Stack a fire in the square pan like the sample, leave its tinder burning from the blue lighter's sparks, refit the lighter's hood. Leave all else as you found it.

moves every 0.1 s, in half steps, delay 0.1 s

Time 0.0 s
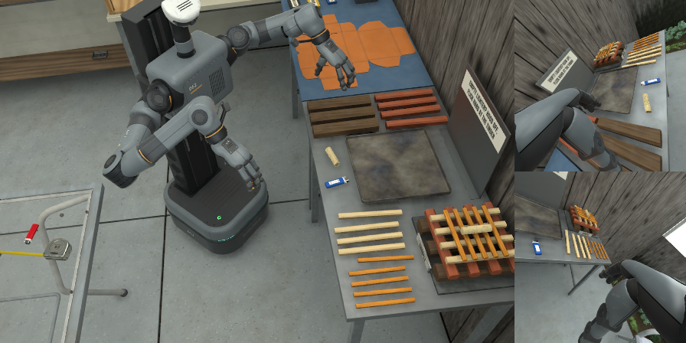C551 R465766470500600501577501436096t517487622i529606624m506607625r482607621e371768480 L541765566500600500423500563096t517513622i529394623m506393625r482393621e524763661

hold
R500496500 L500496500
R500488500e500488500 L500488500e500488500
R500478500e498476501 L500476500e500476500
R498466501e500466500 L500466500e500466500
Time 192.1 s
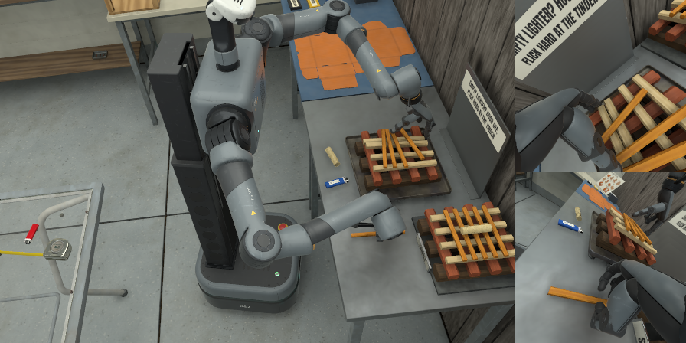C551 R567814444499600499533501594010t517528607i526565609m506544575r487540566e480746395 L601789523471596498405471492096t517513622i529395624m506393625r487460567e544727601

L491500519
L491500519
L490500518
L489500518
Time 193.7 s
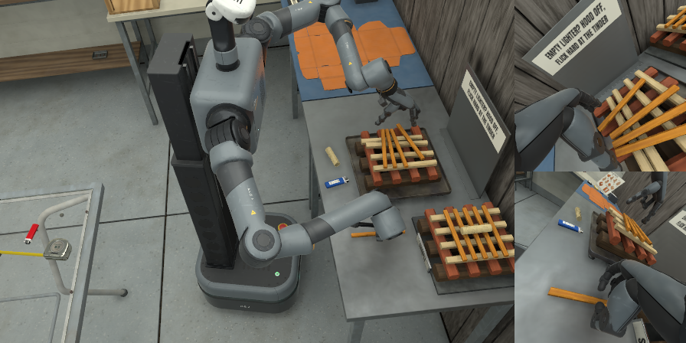C551 R567814444499600499533501594010t517528607i526565609m506544575r487540566e480746395 L589782528492600500401492491096t517513622i529395624m506393625r487460567e538723612

L438504476504500465500e508516488
L441504477502500466500e510524482
L447504480502500471500e511526477
L455504483503500477500
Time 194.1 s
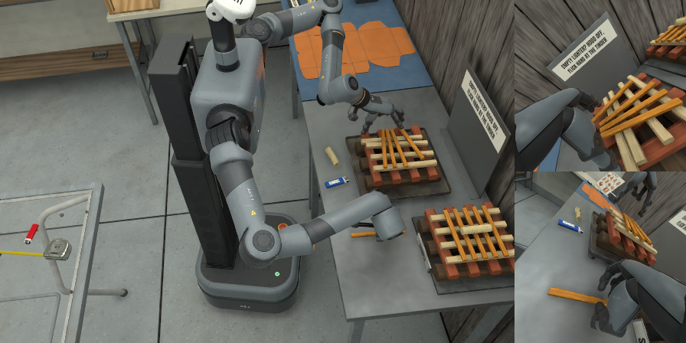C551 R567814444499600499533501594010t517528607i526565609m506544575r487540566e480746395 L577783523518598502402518491096t517513622i529395624m506393625r487460567e539728610

L475502489502500486500
L491502495
hold
L501500502
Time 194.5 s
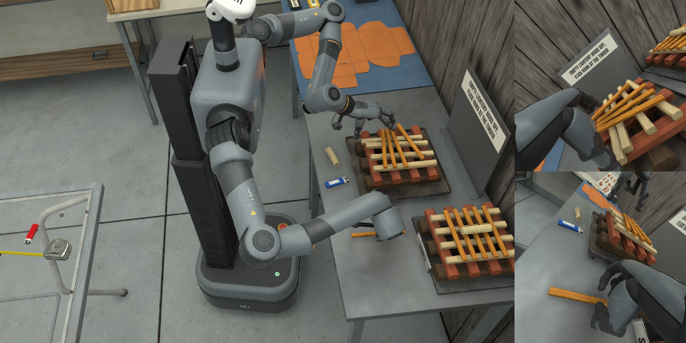C551 R567814444499600499533501594010t517528607i526565609m506544575r487540566e480746395 L571783520529596503405529492096t517513622i529395624m506393625r487460567e541731606

hold
hold
L517510485
L534522473501500497500
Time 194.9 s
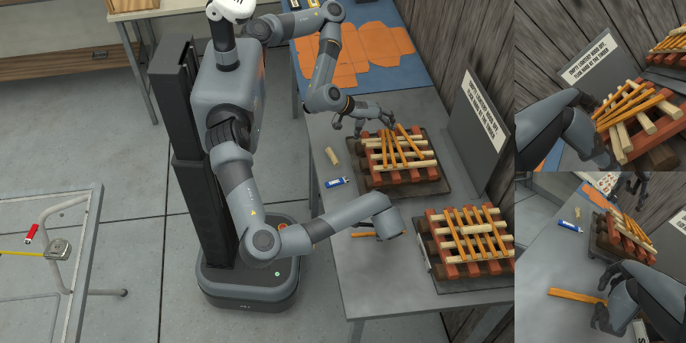C551 R567814444499600499533501594010t517528607i526565609m506544575r487540566e480746395 L571783520529596503405529492096t517513622i529395624m506393625r487460567e541731606

L528530479
L514532491
L507522501
L505506506
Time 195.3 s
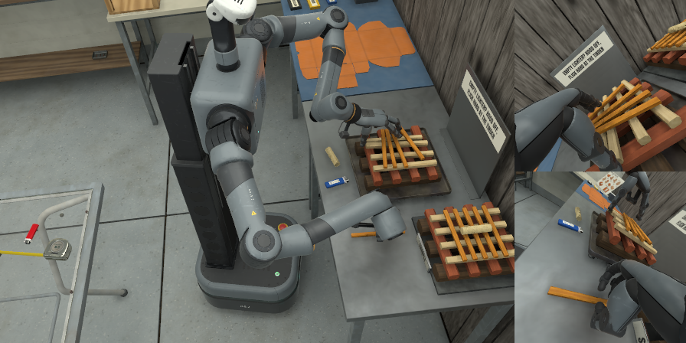C551 R567814444498600499533501594010t517528607i526565609m506544575r487540566e480746395 L577790516530595504405530492096t517513622i529395624m506393625r487460567e542735602

L503500512
L500500515e494490516
L502500519e493488519
L503498521e491490519
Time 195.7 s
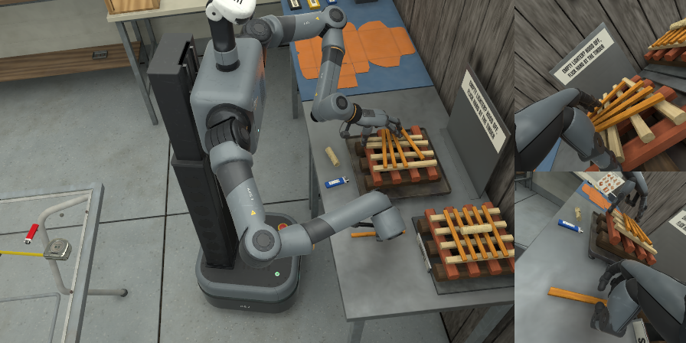C551 R567814444499600499533501594010t517528607i526565609m506544575r487540566e480746395 L577790519530595504405530492096t517513622i529395624m506393625r487460567e541734605

L504500522e489490525
L503500521
L501496511
L500488500
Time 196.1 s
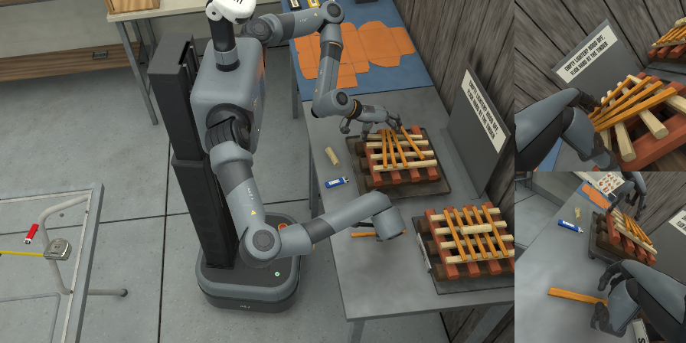C551 R567814444499600499533501594010t517528607i526565609m506544575r487540566e480746395 L578790523530595504405530492096t517513622i529395624m506393625r487460567e540732608

L501464497
L499446498500502500500t500497501i500503501m500502500
L496460500501514502500t500492502i499508501m500508500
L495486503503524503500t500489502i499511501m500511500
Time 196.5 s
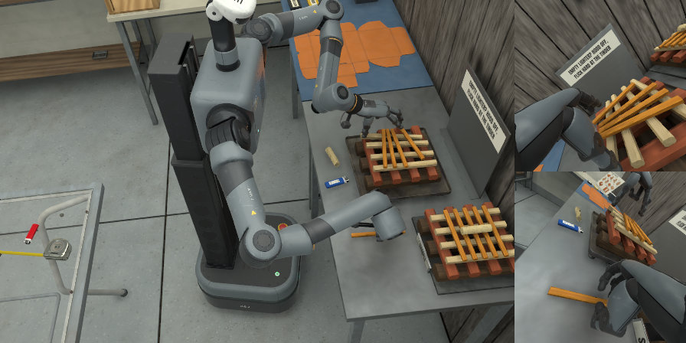C551 R567814444499600499533501594010t517528607i526565609m506544575r487540566e480746395 L578782523530595503405530494096t517512622i529397625m506394625r487460567e539728611

L494498505504530505500t500490501i499509500m500511500e479474532
L493500503504532505500t499489500i500505498m500511500e477472532
L494500501503532503500t499490500i499506499m500512500
L494500501503532503500t500489500i499509500m500512500
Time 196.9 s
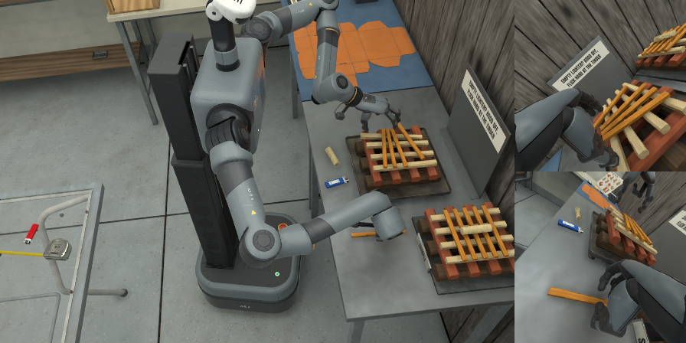C551 R567814444499600499533501594010t517528607i526565609m506544575r487540566e480746395 L576781523527596501405527513075t517500624i528409625m506407625r487460567e535724616

L493502503503530505500t500489500i499511500m500512500
L493500503503530505500t500490500i499510500m500512500
L493500503504532505500t500491500i499511500m500512500
L495500503504532505500t500491500i499511500m500506500
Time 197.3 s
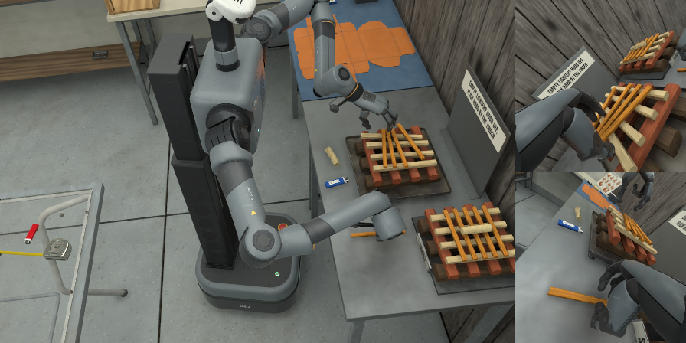C551 R567814444499600499533501594010t517528607i526565609m506544575r487540566e480746395 L575781524524597497410524535048t517486624i526421625m506423625r487460567e530720622

L495500503504532505500t500491500i499506500m500505500
L495500503504530505500t500499499i500503499m500503499
L493500503504530505500t500495499i500505499m500505499r500500498
L493500503503530505500t500500499i500501500m500501500r500501500e484476508
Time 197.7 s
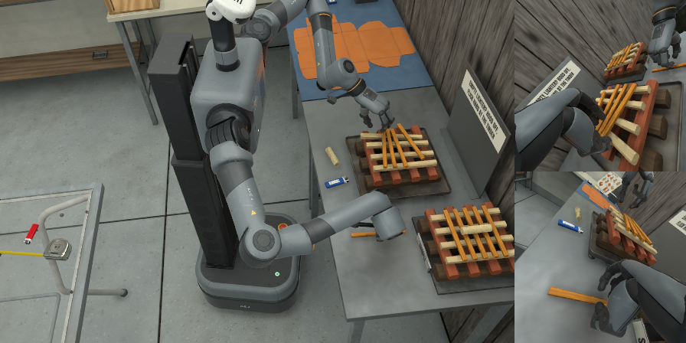C551 R567814444499600499533501594010t517528607i526565609m506544575r487540566e480746395 L573782524520598496420519557030t517477624i526430625m506431625r487460567e525716626

L494500501503532505500t500496500i500502500m500501500r500500499e487472506
L494500501504532505500t500500501i500499500m500498500r500500501
L495500503504530505500t500499500i500499500
L495500503504530505500
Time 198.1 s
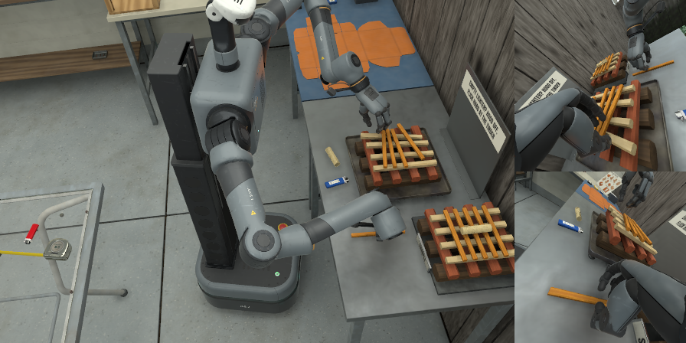C551 R567814444499600499533501594010t517528607i526565609m506544575r487540566e480746395 L572782524515599494435515575026t517475623i525433625m506433624r487460566e522711628

L495500503504532505500
L494500501504532505500
L494500501504530505500
L494500501504530505500
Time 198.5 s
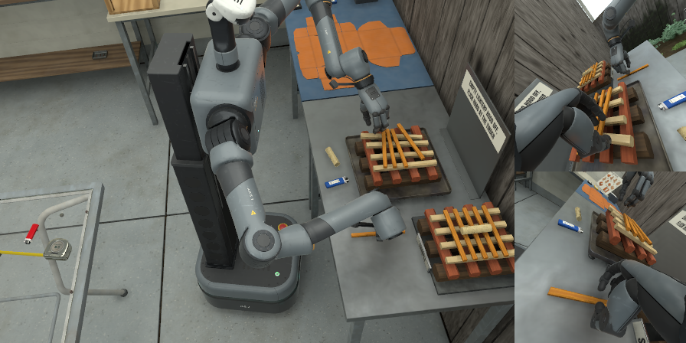C551 R567814444499600499533501594010t517528607i526565609m506544575r487540566e480746395 L570782525511599494454510588027t517475623i525432625m506431624r487460567e522706627

L493500503504532505500
L493502503506532504500e513464476
L495502503506532504500e514470478
L494502501504532505500
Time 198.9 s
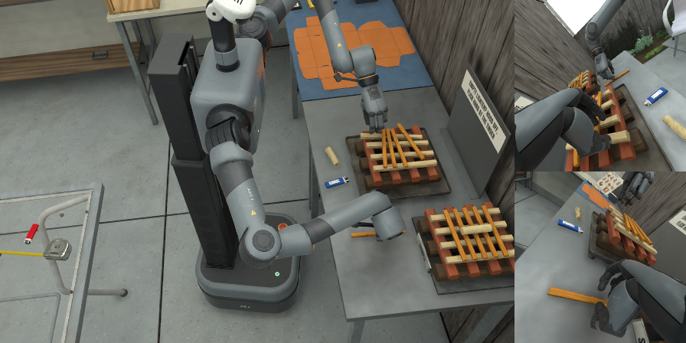C551 R567814444499600499533501594010t517528607i526565609m506544575r487540566e480746395 L569782525507600495475506597027t517475623i525432625m506431624r487460567e524698623

L491500500504532505500
L492500502504530505500
L492500502504530505500
L492500502504528505500
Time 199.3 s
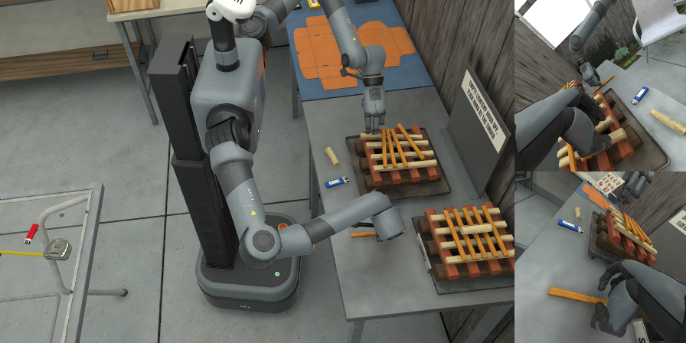C551 R567814444499600499533501594010t517528607i526565609m506544575r487540566e480746395 L567782526502600498500502600027t517475623i525432625m506431624r487460567e527699620

L496500500502518504500
L499500498501506502500
hold
hold
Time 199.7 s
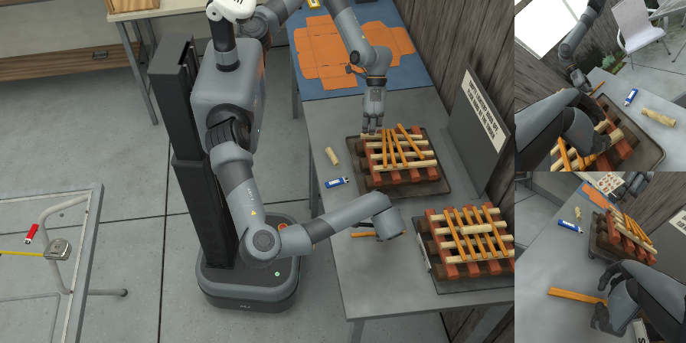C551 R567814444499600499533501594010t517528607i526565609m506544575r487540566e480746395 L567782526500600499511501599027t517475623i525432625m506431624r487460567e529700619

L506508504489498501500t500501500e496506506
L514516507480498500500t500497500i500502500m500501500r500500499
L511526506485498500500t500500501i500501500r500499500
L503534503t500497500i500502500r500500499
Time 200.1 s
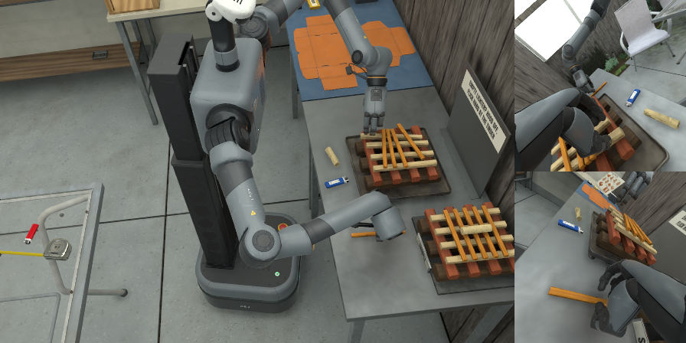C551 R567814444499600499533501594010t517528607i526565609m506544575r487540566e480746395 L568785526500600490510510599025t517474623i525433625m506432624r487460566e528703621

L499538498t500501500i500499500r500500501
L499538498
L500526500
L500516500t500498500i500503500m500502500
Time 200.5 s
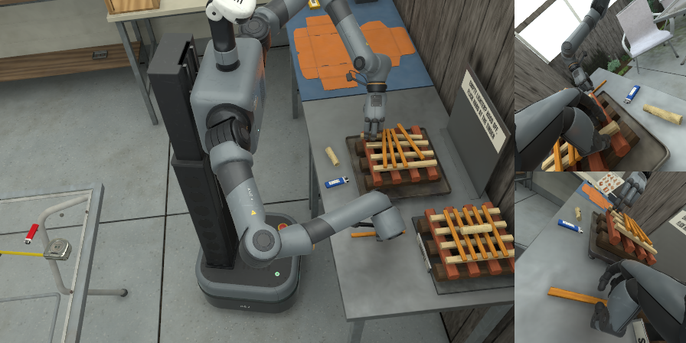C551 R567814444499600499533501594010t517528607i526565609m506544575r487540566e480746395 L568792526500599489510510599025t517474623i525432625m506432624r487460567e530707620

L500508500t500492500i499506500m500508500
Lt500491500m500504500
Lt500496500i500505500m500504500
Lt500500499i500501500m500499500
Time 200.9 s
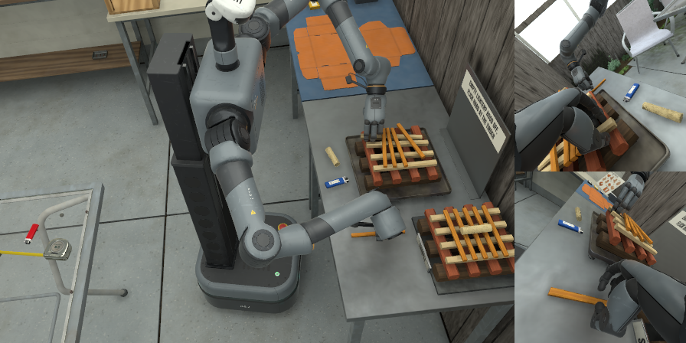C551 R566814444499600499533501594010t517528607i526565609m506544575r487540566e480746395 L568793526500599489510511599016t517469624i525437625m506437624r487460567e530707620

Lt501495498i500503499m500502499r500500499
Lt501488496i500505498m500505498r500500497
L499504503502498499500t502484496i499507498m500507498
L501504502502494499500m500506498r500500497
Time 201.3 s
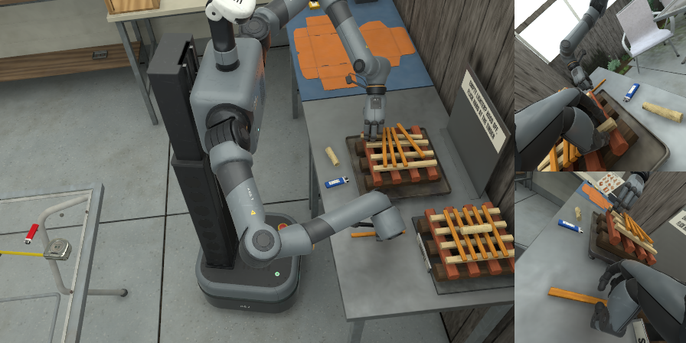C551 R566814444499600499533501594010t517528607i526565609m506544575r487540566e480746395 L568793526501599489510511599014t517468623i525438624m506438623r487460565e530707620

L504504498501490502500r500500497
L504504500501488502500t501487496r500500497
L506504499503486501500r500500497e503484492
L506504499503484501500
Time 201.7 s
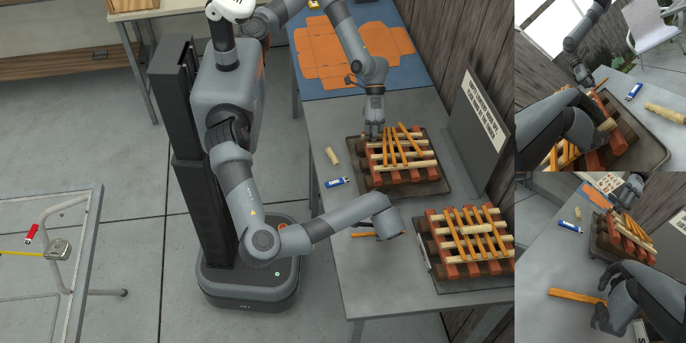C551 R566814444499600499533501594010t517528607i526565609m506544575r487540566e480746395 L569793526501599489504511599013t517467623i525438625m506438624r487460562e530706620

L506504499500486500500r500500497
L504504500500488500500
L503504501500492500500
Lt502487496r500499498
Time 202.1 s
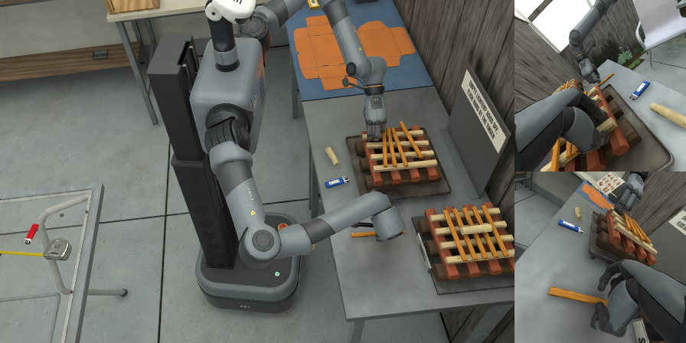C551 R566814444499600499533501594010t517528607i526565609m506544575r487540566e480746395 L570793526502599490494511599013t516467623i525438625m506438624r487460559e530703619

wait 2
L500502500r500498499
Lt502490497i500505498m500505498r500499500
L501502502t501497499i500502499m500502499
L500502504t500501500i500499500m500499500r500501501
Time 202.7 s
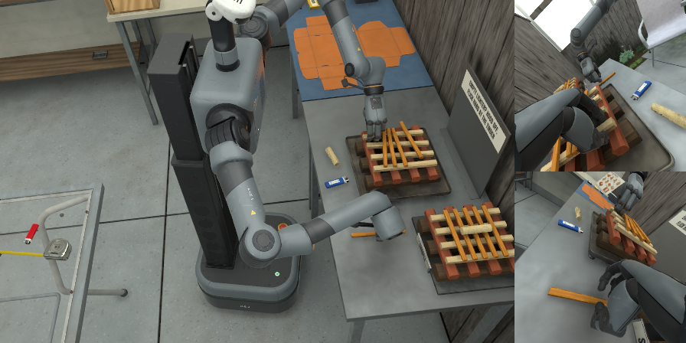C551 R567814444499600499533501594010t517528607i526565609m506544575r487540566e480746395 L570793526502599489493511599014t516468623i525438624m506437624r486458557e529702619

L500500504t500501500i500499500m500499500r500501500
Lt500502500i500498500m500498500
L500498500t500502500i500498500m500498500
L500494500t500503500i500497500m500497500
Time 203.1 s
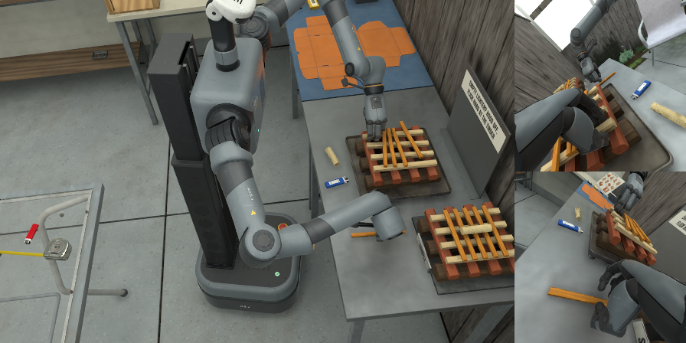C551 R567814444499600499533501594010t517528607i526565609m506544575r487540566e480746395 L570793526502599489492511599018t516470623i525436625m506435624r487458557e529702620

L500480500t500503500i500497500r500501502
L500466500m500499500r500501505
L500462500r500502506
L499466498502498499500t501503500i500497500m500497500r500501506e490480502
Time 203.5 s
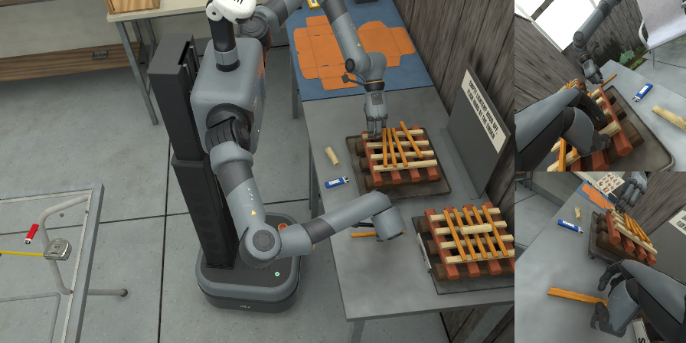C551 R567814444499600499533501594010t517528607i526565609m506544575r487540566e480746395 L570787526502599490492511599024t516473623i525433625m506433624r487460561e527700621

L501480497504486498500t501509500i501492500m500492500r500500505e494466492
L501492493506472499500t500514500i501487500m500487500e497458484
L498496490506470499500t500517500i502484500m500484500e499470487
L493496490505472497500t500518500i502483500m500483500r500500501
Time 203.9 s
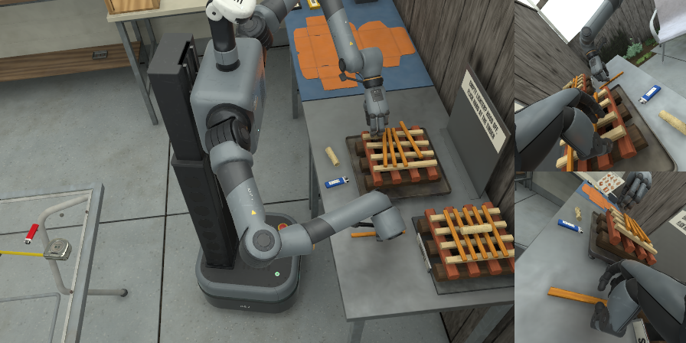C551 R567814444498600499533501594010t517528607i526565609m506544575r487540566e480746395 L570785525504600493479507598045t517483623i526422625m506422624r487460566e526695619

L493498490505470497500t500518500i502483500m500482500
L495500489507466497500t500518499i501486500m500482500
L499498489507464497500t500515498i501489499m500484500
L499496487507464497500
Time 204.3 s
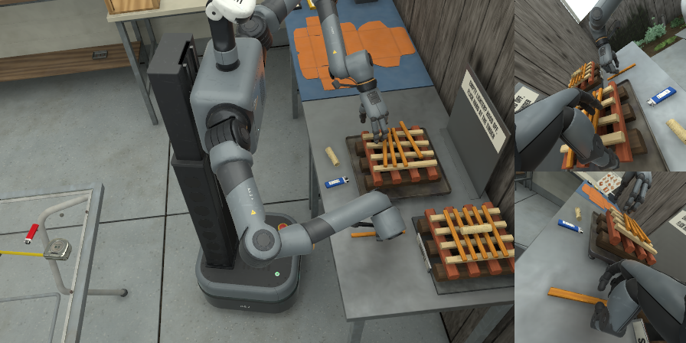C551 R567814444499600499533501594010t517528607i526565609m506544575r487540566e480746395 L569784523507600501454502589094t517509623i528400625m506397625r487460566e527699621

L499496487506464495500i501495499m500496500
L499498487506464495500i500496499
L499498487507464497500e526504475
L497498488507464497500
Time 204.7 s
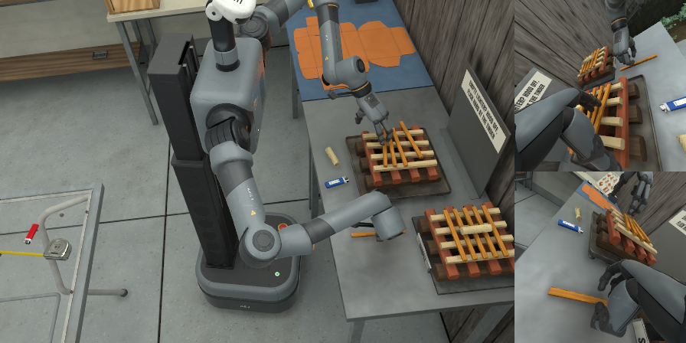C551 R567814444499600499533501594010t517528607i526565609m506544575r487540566e480746395 L569784521509599508435500576096t517512622i529395623m506393624r487460566e530702619

L497498488507466497500
L497498488507466497500
L499498487507464497500
L499498489508464498500
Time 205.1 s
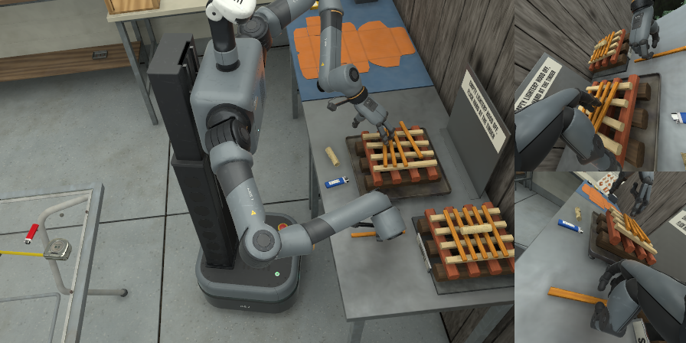C551 R567814444499600499533501594010t517528607i526565609m506544575r487540566e480746395 L569783519508599515417498556096t517513622i529394623m506393624r487460566e536703612

L499498487508466498500e530490445
L497498488509466496500e529492443
L498498490509466496500
L499498489508464498500
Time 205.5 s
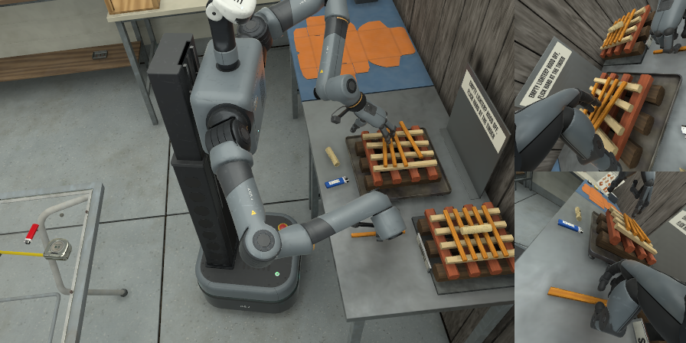C551 R567814444499600499533501594010t517528607i526565609m506544575r487540566e480746395 L568783516505597524404498529096t517513622i529394623m506393624r487460566e544702598

L499498489508464498500
L499498489509466496500
L499498487509466496500
L497498488507468497500
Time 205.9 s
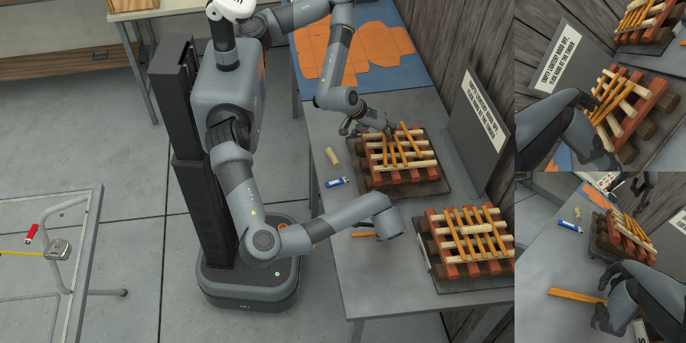C551 R567814444499600499533501594010t517528607i526565609m506544575r487540566e480746395 L568782514500595530400499503096t517513622i529394623m506393624r487460566e548703586

L498498492505476497500e508498459
hold
hold
L499500503500500500500
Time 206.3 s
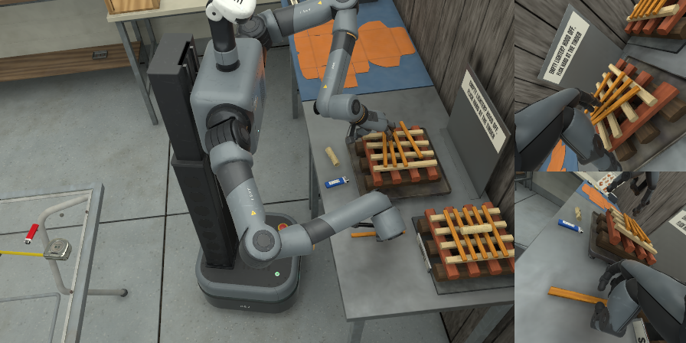C551 R567814444499600499533501594010t517528607i526565609m506544575r487540566e480746395 L568782513497595532400500492096t517513622i529394623m506393624r487460566e549703581

hold
hold
L499500498
hold
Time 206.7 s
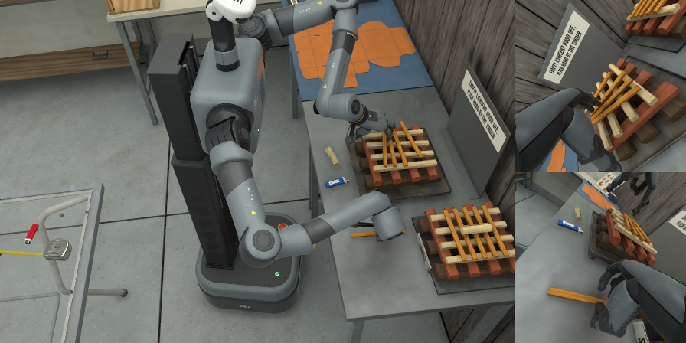C551 R567814444499600499533501594010t517528607i526565609m506544575r487540566e480746395 L568782513497595532400500492096t517513622i529394623m506393624r487460566e549703581

hold
hold
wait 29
L499514498
L497526495
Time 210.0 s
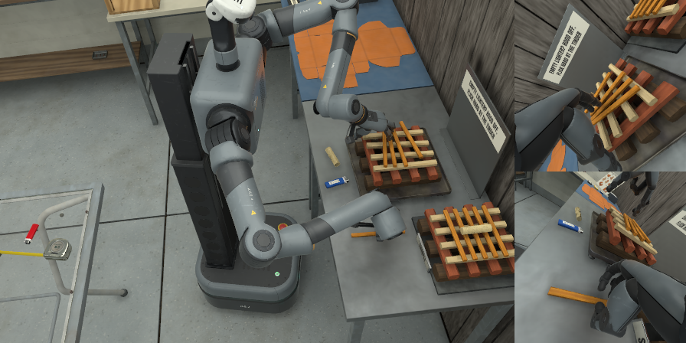C551 R567814444499600499533501594010t517528607i526565609m506544575r487540566e480746395 L568782513497595532400500492096t517513622i529394623m506393624r487460566e549703581

L498526496
L499516498
L496508500
L491502500
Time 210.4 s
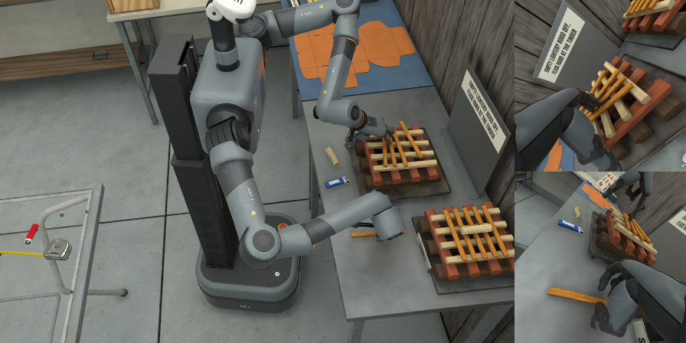C551 R567814444499600499533501594010t517528607i526565609m506544575r487540566e480746395 L567787512497595532400500492096t517513622i529394623m506393624r487460566e550706579

L489502501
L489500501
L495492503
L501486506
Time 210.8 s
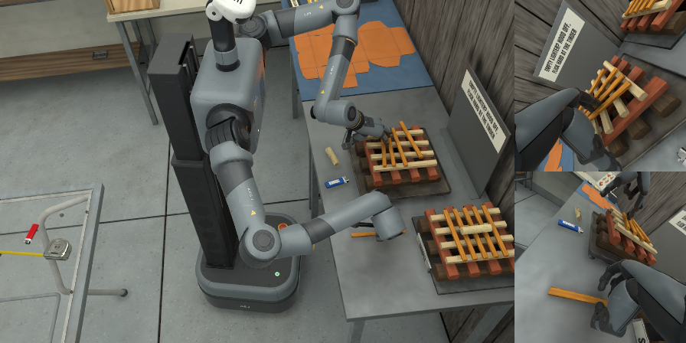C551 R567814444499600499533501594010t517528607i526565609m506544575r487540566e480746395 L565787512497595532400500492096t517513622i529394623m506393624r487460566e550706579

L505486524
L508492545
L508494556
L506496552e484484547
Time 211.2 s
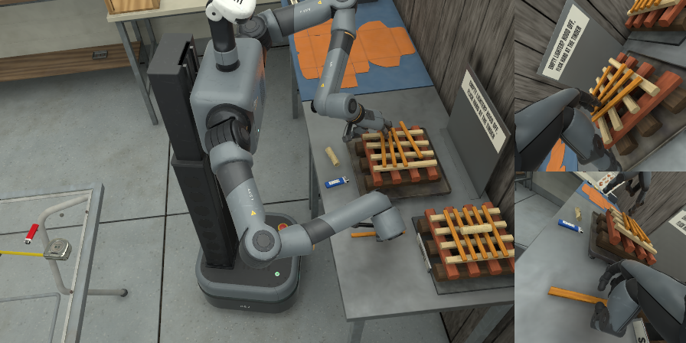C551 R567814444499600499533501594010t517528607i526565609m506544575r487540566e480746395 L566785519497595532400500492096t517513622i529394623m506393624r487460566e548705585

L503498531e489486529
L502498510e496496511
hold
hold
